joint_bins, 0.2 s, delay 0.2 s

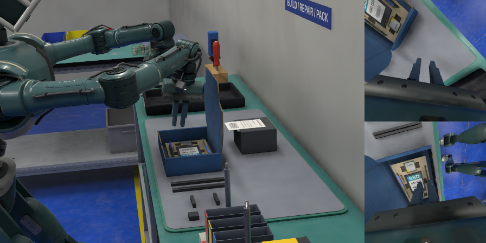R joints 95 21 -88 75 103 -97 -35, 504 -76 144, -16 8 -98, -99 0 16, 13. L joints 92 43 -81 92 89 -94 74, 521 203 153, 10 -6 -99, -43 90 -10, 22. Torso joints 361. Base. Camera 347 -1727 684, 10 95 -31, 99 -12 -6

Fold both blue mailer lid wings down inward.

128 141 136 115 129 125 105 29 127 126 132 123 127 134 97 50 128 128 128 128
